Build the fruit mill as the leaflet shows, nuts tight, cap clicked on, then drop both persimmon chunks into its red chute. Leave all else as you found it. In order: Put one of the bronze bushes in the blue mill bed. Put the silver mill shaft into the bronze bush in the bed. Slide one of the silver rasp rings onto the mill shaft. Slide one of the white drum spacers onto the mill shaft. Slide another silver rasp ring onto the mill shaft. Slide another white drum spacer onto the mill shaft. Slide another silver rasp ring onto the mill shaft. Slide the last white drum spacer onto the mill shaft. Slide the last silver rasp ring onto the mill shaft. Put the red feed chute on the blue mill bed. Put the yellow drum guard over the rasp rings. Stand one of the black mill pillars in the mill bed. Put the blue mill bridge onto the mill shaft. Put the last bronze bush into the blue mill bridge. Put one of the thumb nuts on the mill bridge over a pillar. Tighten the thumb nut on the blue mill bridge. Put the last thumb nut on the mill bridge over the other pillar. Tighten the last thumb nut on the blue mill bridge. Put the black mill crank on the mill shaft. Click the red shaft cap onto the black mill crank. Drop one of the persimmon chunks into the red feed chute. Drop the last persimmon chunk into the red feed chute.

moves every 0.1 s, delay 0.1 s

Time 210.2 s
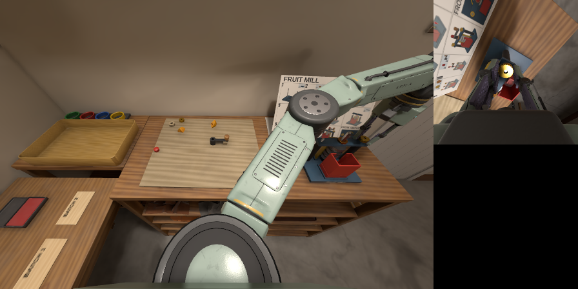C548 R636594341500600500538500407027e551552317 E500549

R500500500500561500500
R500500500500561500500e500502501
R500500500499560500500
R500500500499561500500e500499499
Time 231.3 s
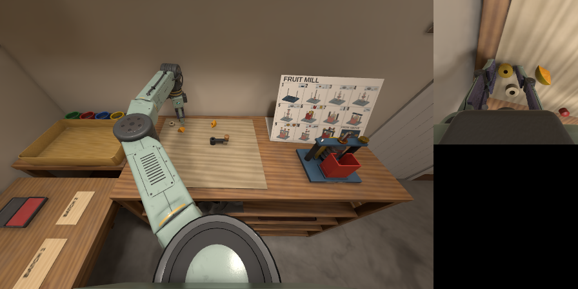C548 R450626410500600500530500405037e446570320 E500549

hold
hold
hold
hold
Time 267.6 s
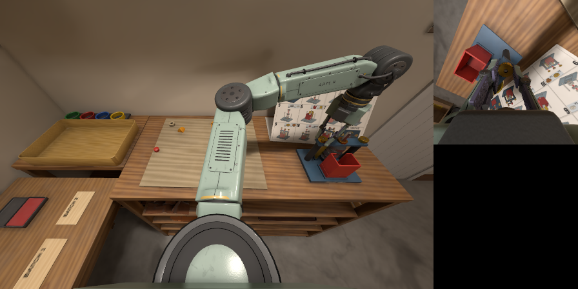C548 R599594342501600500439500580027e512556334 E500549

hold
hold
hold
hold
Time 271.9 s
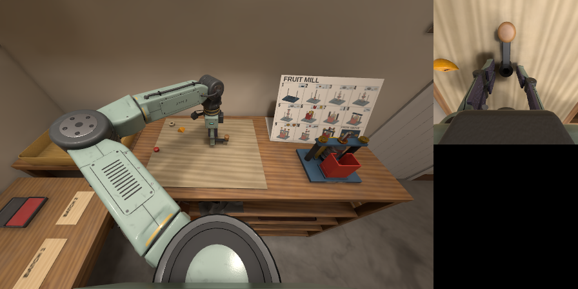C548 R495622368501600500498500400043e432555303 E500549

R500506500
R500503500
hold
hold
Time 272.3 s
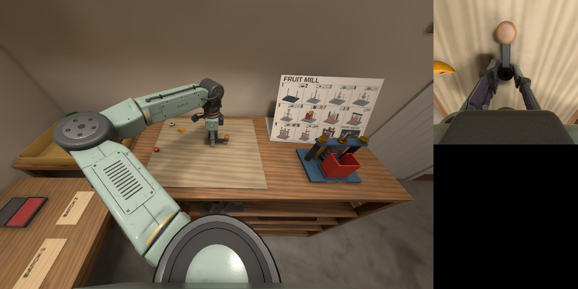C548 R495624368500600500498500400027e431557304 E500549

hold
R502491500
R506480499
R518470496
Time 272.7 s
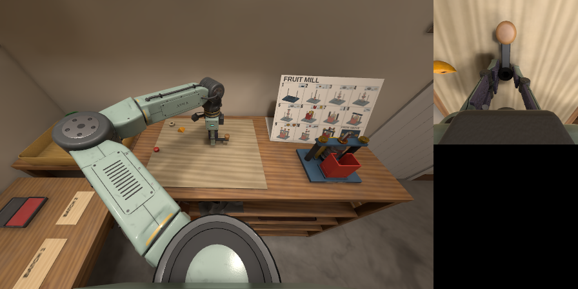C548 R496622368501600500498500400026e432557303 E500549

R530467493e516480510
R541469491e521478514
R546472491e525481517
R549475490e528484519
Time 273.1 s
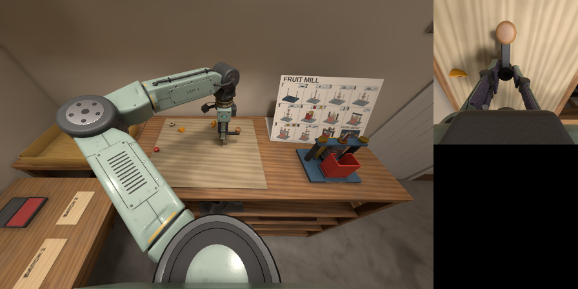C548 R509609365500600500498500400026e437550307 E500549

R552476489500499500500e529495523
R551479489e530502525
R552481489e533499523
R553481489e537491520
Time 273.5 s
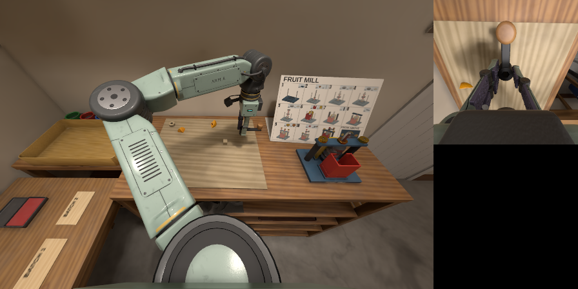C548 R530600360500600500499500400026e449546316 E500549

R553481489e540487517
R552480489500499499500e541487515
R551481489
R553480489e545502517
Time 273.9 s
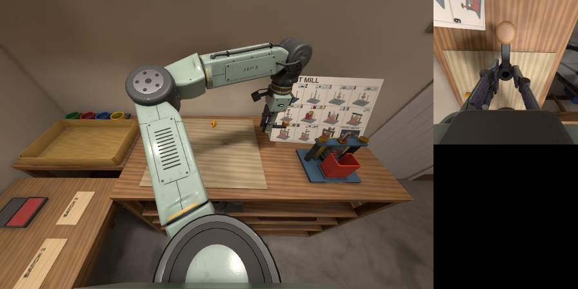C548 R552592355500600500500500400026e466542323 E500549

R553481489
R553481489500499500500
R552481489
R553480489e551489500
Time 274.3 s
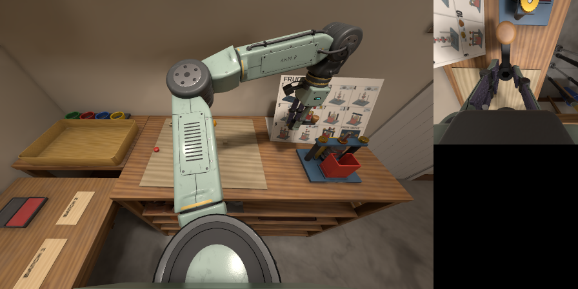C548 R574584351500600499500499400026e485541329 E500549

R552481489e550489496
R553481489e553492494
R553483488501499499500e553494491
R553485489e554495488
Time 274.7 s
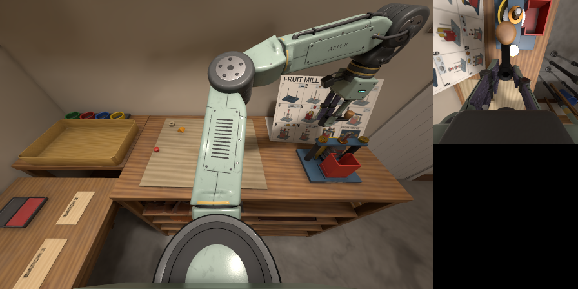C548 R596575346500600499501499400026e508537328 E500549

R552489489e554498485
R543501491e543505489
R531515494e527509494
R516521498
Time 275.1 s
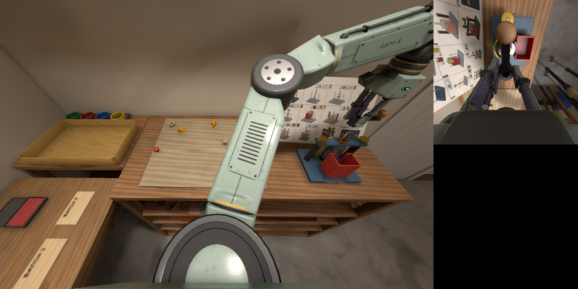C548 R615573342500600500501500400026e529537323 E500549

R505519500
R500510500
R499503500
hold
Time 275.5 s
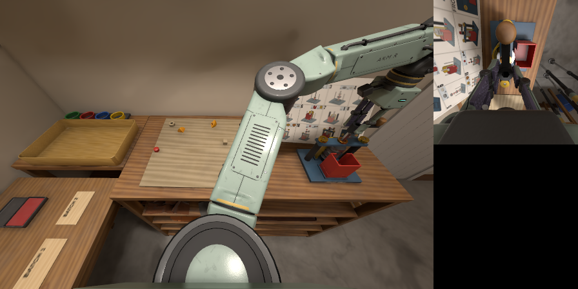C548 R618580341501600500501500400026e532540323 E500549

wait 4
R500501500
R500504499500499500500
R500506499
R500506500
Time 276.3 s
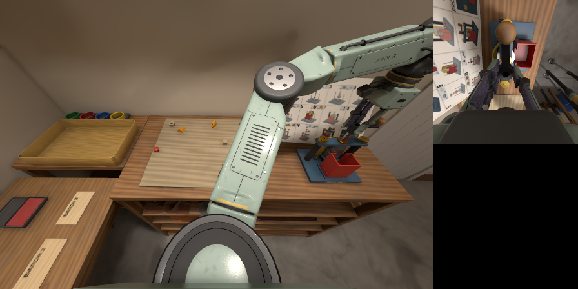C548 R618580341500600500502500400026e531540324 E500549

R500506500
R500506500
R500506500
R500505500
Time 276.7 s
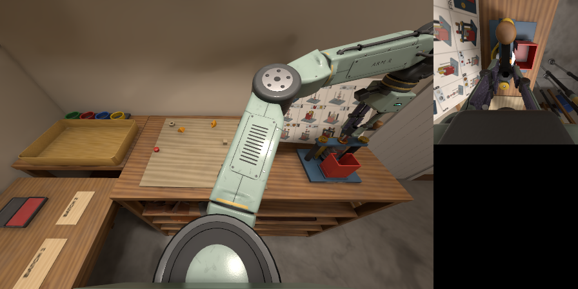C548 R618583341500600500502500400026e531542324 E500549

R500505500
R500506500
R500506500
R500506500
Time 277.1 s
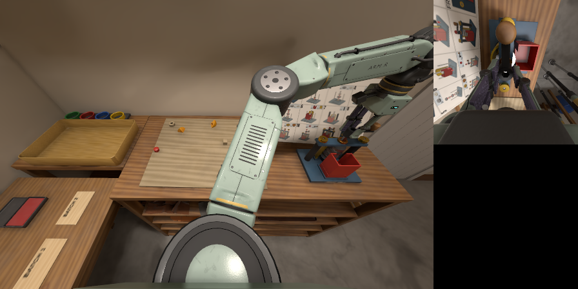C548 R618585341500600500502500400026e530543325 E500549

R500506500
R500506500e499500501
R500506500e499499500
R500505500
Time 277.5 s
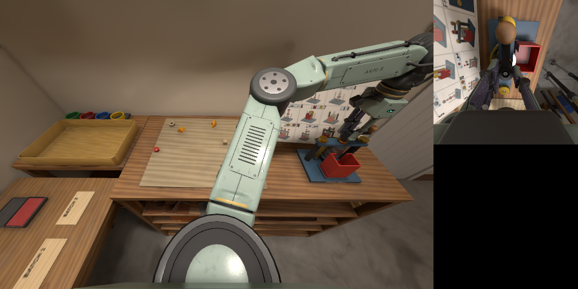C548 R618588341500600500502500400026e530544326 E500549

R500506500
R500506500
R500505500
hold
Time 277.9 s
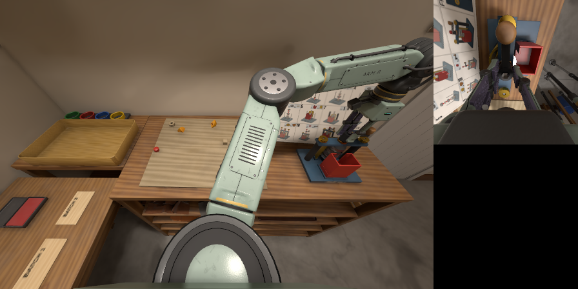C548 R618590341500600500502500400026e530544326 E500549

hold
R500500500
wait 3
R500500500500500500513
hold
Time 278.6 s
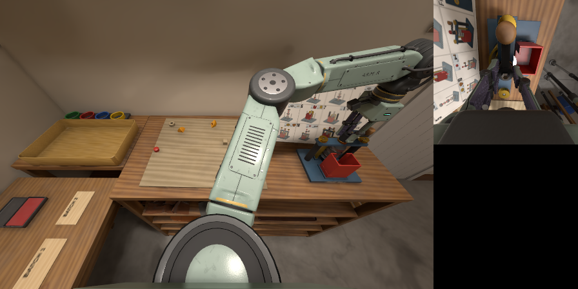C548 R618590341501600500502500400026e529544326 E500549

hold
hold
hold
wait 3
R499491500
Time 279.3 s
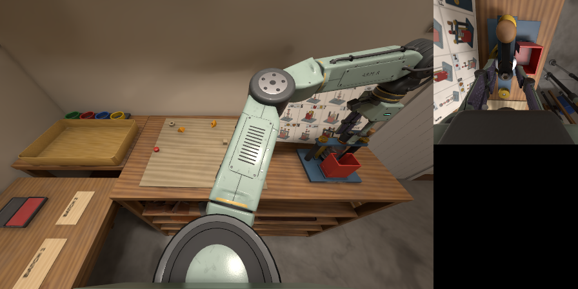C548 R618590341500600500502500400039e529544326 E500549

R497481500
R488469501
R476466502e483482499
R461475504e464484504
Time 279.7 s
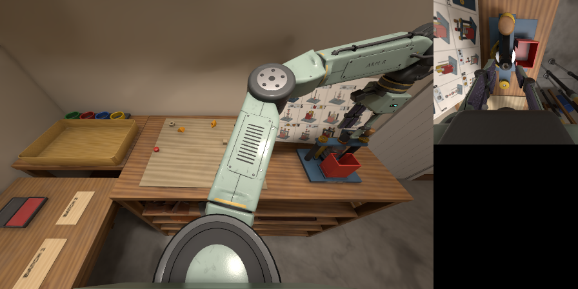C548 R614581342501600500502500400039e528542325 E500549

R450491504e451490508
R444504505e443497509
R444510504e443501507
R445512504e445504504
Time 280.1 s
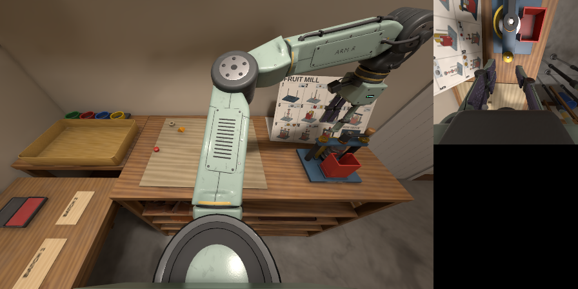C548 R594578343501600501502501400039e509537328 E500549

R445513504e446506501
R445513504e447507498
R444512505e447508494
R444512505e448509491
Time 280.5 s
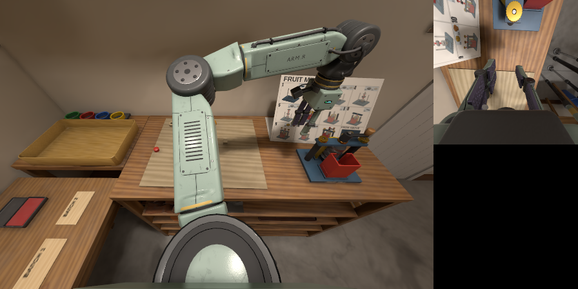C548 R571583345501600501502501400039e486539328 E500549

R444513504e450510488
R444513504e451511486
R445512504e453512483
R445512505e455513481
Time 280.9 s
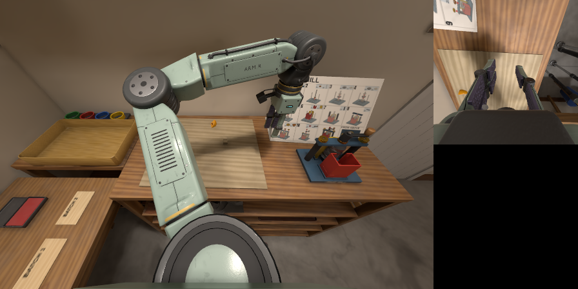C548 R548588347501600501502501400039e464543323 E500549

R445513505e457514478
R445512504e459514476
R445512504e461515474
R444512505e463515472
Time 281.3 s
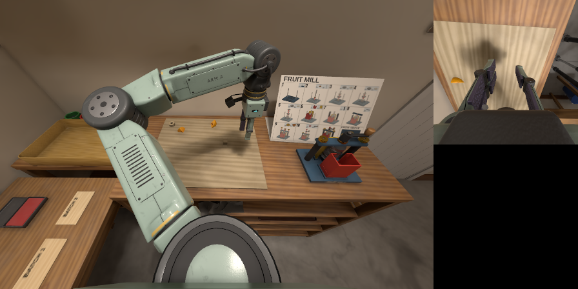C548 R525593349501600500502500400039e445549314 E500549

R445512505e467515471
R445512504e469511468
R444512504e472499463
R444512504e476496463
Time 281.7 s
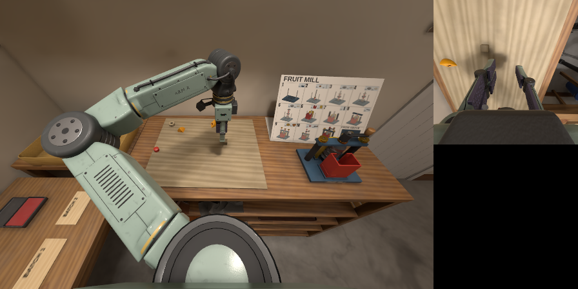C548 R502598351501600500502500400039e430555301 E500549

R445511504e478504466
R446512504e481512471
R446512505500500501500e483514473
R444512505e486513475
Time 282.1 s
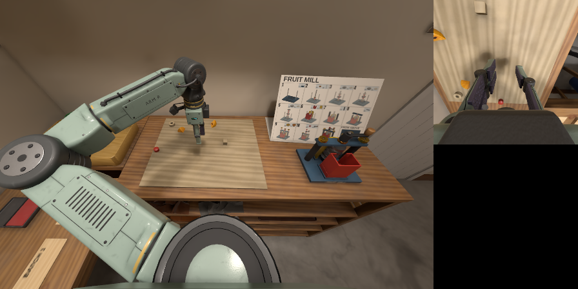C548 R479603353501600500502500400039e421557287 E500549

R444512504e487511474
R444512504e489510476
R445511505e491510479
R444512505e493510483
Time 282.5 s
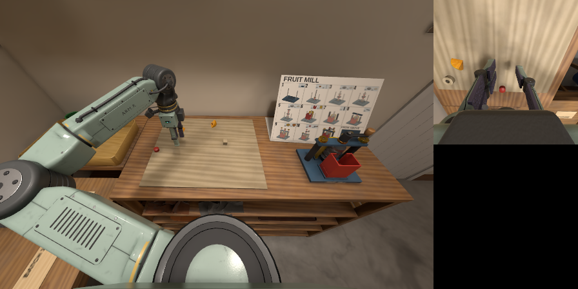C548 R456608355500600500502500400039e415562276 E500549

R446513504e494509484
R451514504e496508489
R458516504e497509492
R475516502
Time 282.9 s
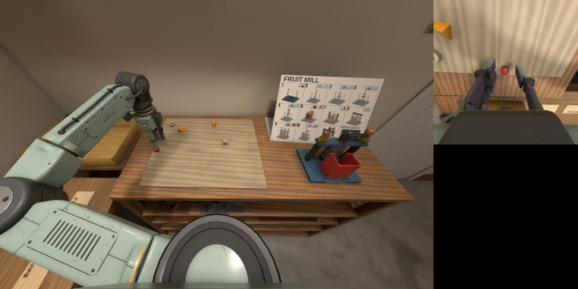C548 R434614356500600500502500400039e412566270 E500549

R491515501
R500510500
hold
hold
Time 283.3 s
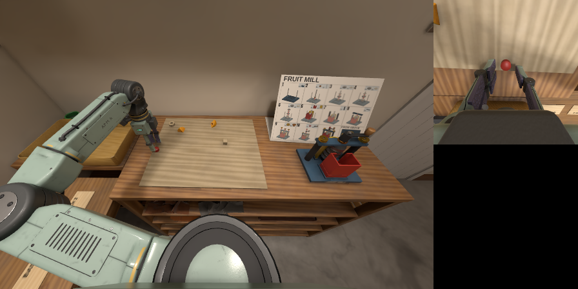C548 R429619357500600500502500400039e412569269 E500549

hold
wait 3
R500507500
R500514500
R499516500
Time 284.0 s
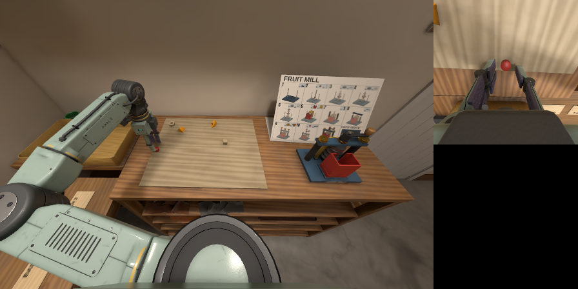C548 R430620357500600500502500400039e412570269 E500549

R499512500500500500475
R500508500
R500504500
R500501500
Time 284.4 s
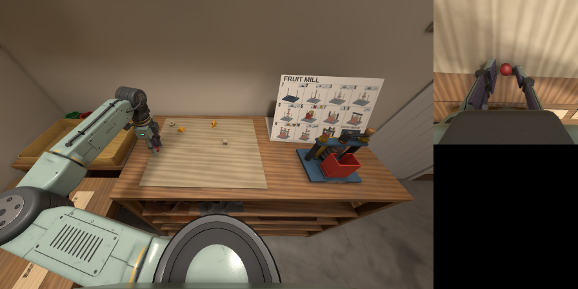C548 R429625357500600500502500400035e411573269 E500549

hold
hold
hold
hold
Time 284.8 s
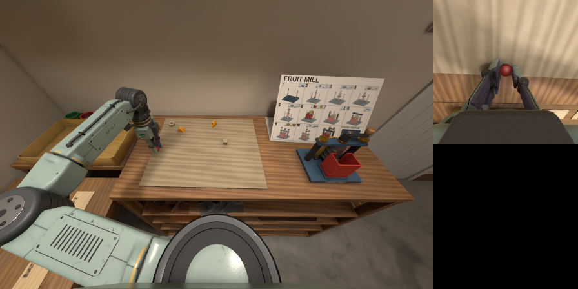C548 R429625357500600500502500400022e411573268 E500549

R505492500500500500490
R513484499e501489502
R528480498e502486505
R541481497e503487508
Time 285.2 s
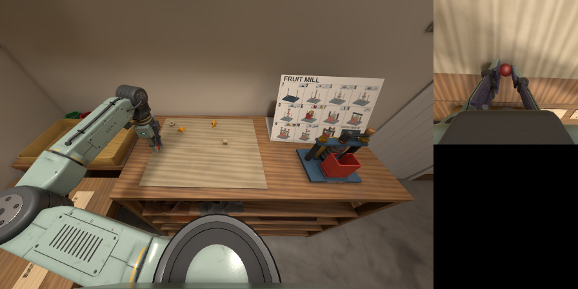C548 R432622356500600500502500400022e412571269 E500549

R551482496e505489514
R555483495e506490517
R557484495e508490521
R556486496e509489522
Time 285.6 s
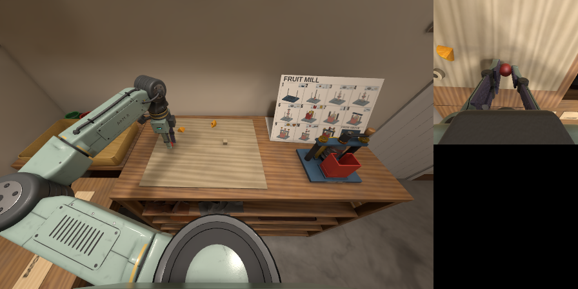C548 R451615355499600500502500400022e413566274 E500549

R555487496e512489526
R557486496e513488527
R557487496e516489530
R556487496e518487530
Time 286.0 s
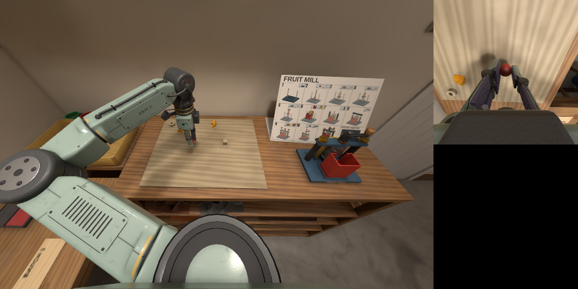C548 R475609353499600500502500400022e418561284 E500549

R557487496e522485532
R556487496e524486532
R556487496e527488533
R557487495e531486533
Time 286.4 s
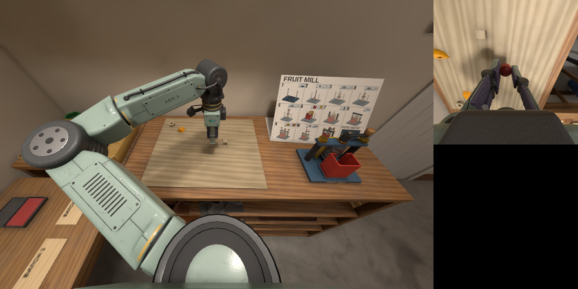C548 R498603351499600500502500400022e427555297 E500549

R557487496e534485532
R557487496e536485530
R556487496e539485528
R557486495e542486527
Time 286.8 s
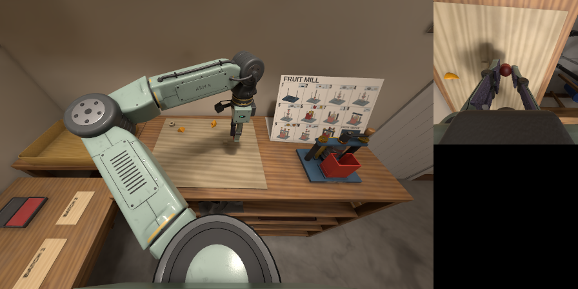C548 R522598349499600500502500400022e441549311 E500549

R557486495e544487525
R556487496e546487522
R556488496e547488519
R556488496e549490517
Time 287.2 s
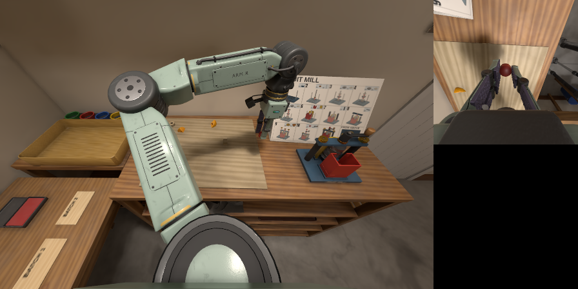C548 R546592347499600500502500400022e460543321 E500549

R556487495e550491514
R555487496e551492510
R556487496e553501511
R556487496e555508511
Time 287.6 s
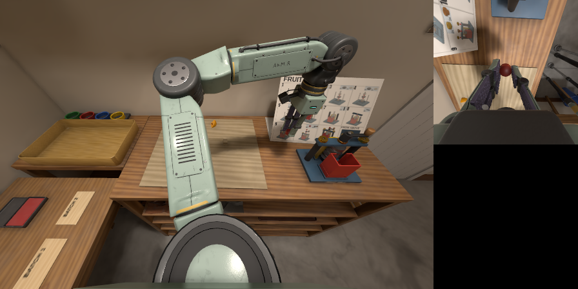C548 R569587345500600499502499400022e482539327 E500549

R557488496e557505506
R555488496e556498498
R556488495e558497493
R556488496e557497489
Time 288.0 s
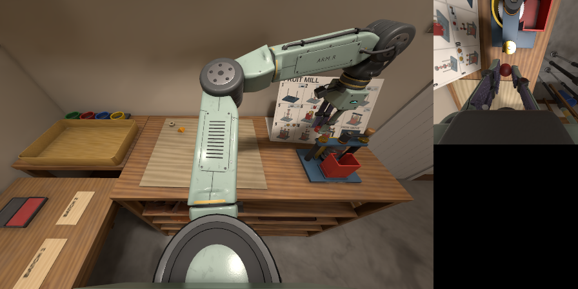C548 R593582343499600499502499400022e506540330 E500549

R553491496e555499486
R546495497e548501485
R530504498
R511512500
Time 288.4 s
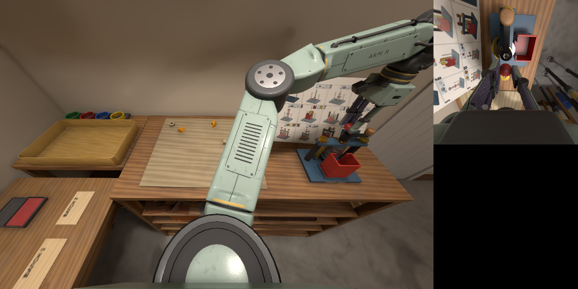C548 R615578341499600499502499400022e530540324 E500549

R500510502
hold
hold
R500500500
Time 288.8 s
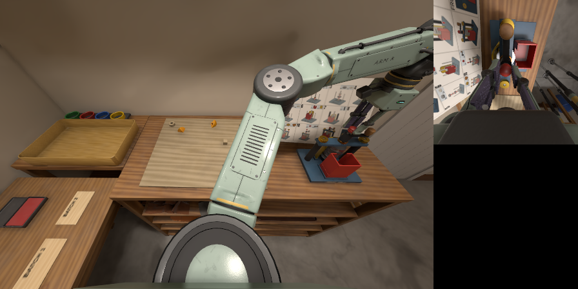C548 R618581341500600500502500400022e532542324 E500549

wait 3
R500501500
R500504500
R500505500
R499506500
R499505500
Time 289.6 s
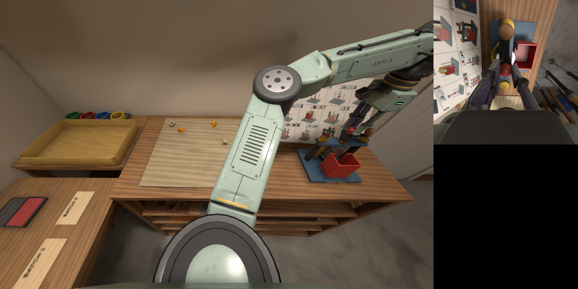C548 R618582341500600500502500400022e531542324 E500549

R500506500
R500505500
R500506500
R500508500
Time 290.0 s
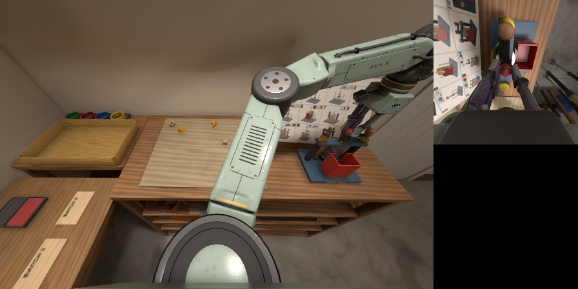C548 R618584341500600500502500400022e531543325 E500549

R500510500
R500510500
R500501501
hold
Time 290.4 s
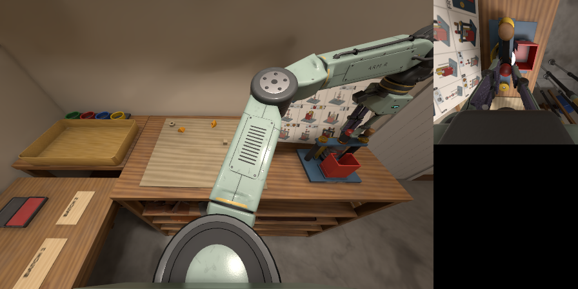C548 R618584341501600500502500400022e531544326 E500549

hold
R500501500
hold
hold
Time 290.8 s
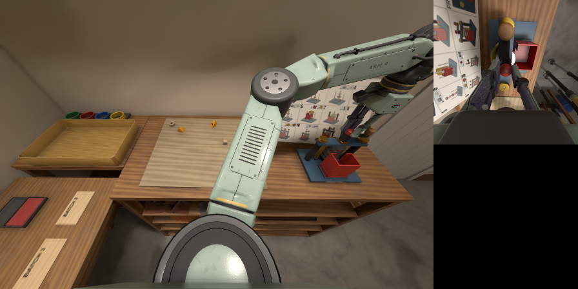C548 R618584341500600500502500400022e531544325 E500549

R500500500
R500499500
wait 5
R500499500500500500515
hold
hold
